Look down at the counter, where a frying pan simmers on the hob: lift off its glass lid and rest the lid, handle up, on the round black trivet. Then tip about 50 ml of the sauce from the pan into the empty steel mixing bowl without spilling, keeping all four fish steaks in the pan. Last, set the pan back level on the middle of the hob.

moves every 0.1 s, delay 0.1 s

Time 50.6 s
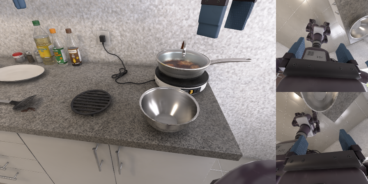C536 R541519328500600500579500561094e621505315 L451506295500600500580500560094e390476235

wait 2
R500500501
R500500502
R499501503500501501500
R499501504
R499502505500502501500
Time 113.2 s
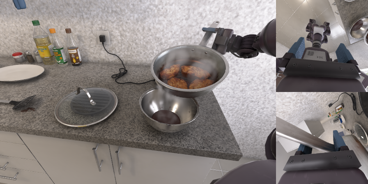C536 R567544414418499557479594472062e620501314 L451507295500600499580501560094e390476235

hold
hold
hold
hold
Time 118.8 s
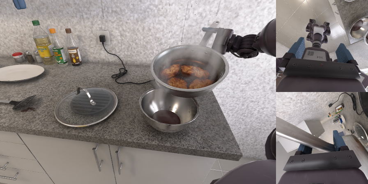C536 R567544414418499557479594472062e620501314 L451507295500600499580501560094e390476235

hold
hold
hold
hold
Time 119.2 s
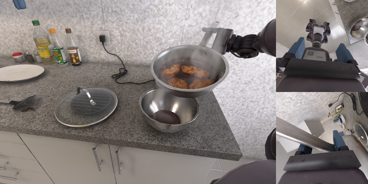C536 R567544413418499557479594472062e620501314 L451507295500600499580501560094e390476235

hold
hold
hold
R500498500492500506500 L503503501
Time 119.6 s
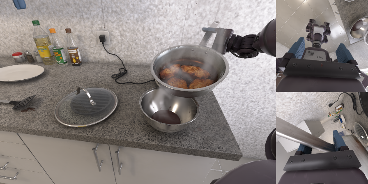C536 R567544414418499557479594472062e620501314 L451507295500600499580501560094e390476235

R501501501491500506500 L507508505501501499495
R503505503489500508500 L515517512502502497500
R504509504488501509500 L521524518503502496489
R505511505487501510500 L528532523503503495500
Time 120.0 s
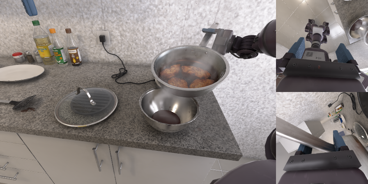C536 R568546414418499557477592469062e619502315 L454510298501600501580498559088e391477238

R507512507488501510500 L532536526504503494494e513516529
R510512507487501510500 L533538528504503494500e515519531
R514512506487503510500 L533537528504503494495e516518529
R520511505488505510500 L534538528504504494500
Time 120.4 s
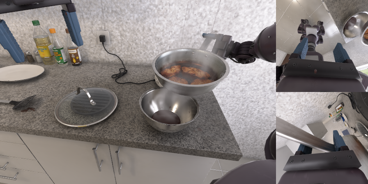C536 R570552417418498558471588462062e618505319 L466524308509599505582490556077e396484250

R526509504489507510500 L534538528505504494494
R533506503491509508500 L534538528505504493500
R535504501492510507500 L534538528505503493494
R535502500492510506500 L533538528504503494500
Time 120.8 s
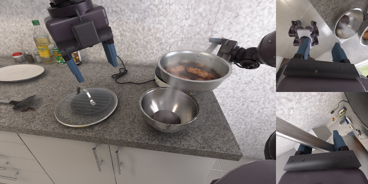C536 R581557420425497566462584461062e618507320 L480539320518598509584480550066e403494262

R535502501492510507500 L533538528504503494494
R535502501493510508500 L532540526504503494500e523528522
R535502500494510508500 L528543522504503495495
R534502500494510508500 L521542516
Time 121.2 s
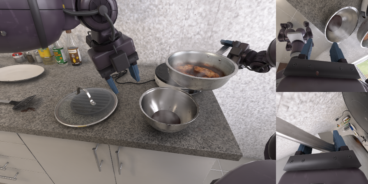C536 R595559421435497576456583465062e619506318 L493555331526596513584471546054e412505272

R533500500493510509500 L515539510
R528500500494508509500 L510529505
R522500499494506509500 L506518502
R514499499494504509500 L502507500
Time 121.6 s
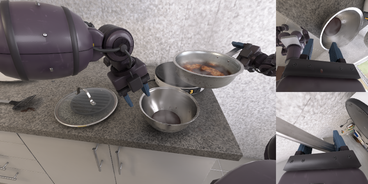C536 R608561421447497585451582472062e619506318 L501571336529595514584468544049e418515277

R509497499495503509500 L500502499501500500497
L499500499501500500497
R501497498 L499499499
R499497498495500509500 L500499499500500500497
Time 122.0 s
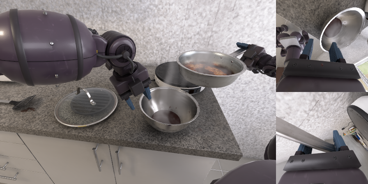C536 R613562422450498587450582473062e619506318 L501573337529595515584468544049e419516278

hold
R499495499
hold
hold
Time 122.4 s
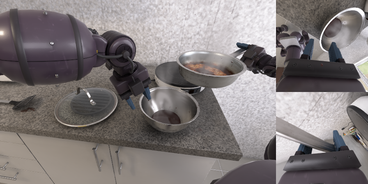C536 R613562422450498587450582473062e619506318 L501573337529595515584468544046e419516278

hold
hold
hold
L499499498
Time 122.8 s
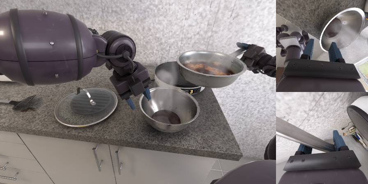C536 R613562422450498587450582473062e619506318 L501573337529595515584468544046e419516278

hold
L499499498
hold
hold
